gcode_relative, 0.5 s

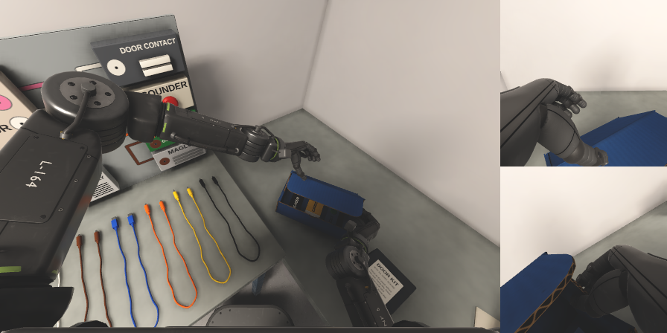R 407 -332 121, 93 -5 -36, -6 -100 -1, 0, tips 13 30 104, 19 43 105, 3 42 105, -10 47 101, -23 50 92. L 479 -171 246, -30 -59 -75, -79 60 -16, 61, tips 12 -2 105, 18 -77 105, 3 -76 105, -11 -76 103, -23 -77 91. Base. Head 0 50. Camera 130 -1 667, 64 0 -77, 0 -100 0

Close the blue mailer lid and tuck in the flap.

T1 G91 G1 X-0.1 Y-0.4 Z-0.1 A0.0 B0.0 C0.0 S0.3
T2 G91 G1 X-37.7 Y-50.0 Z-40.3 A4.3 B-7.0 C-8.8 S61.5
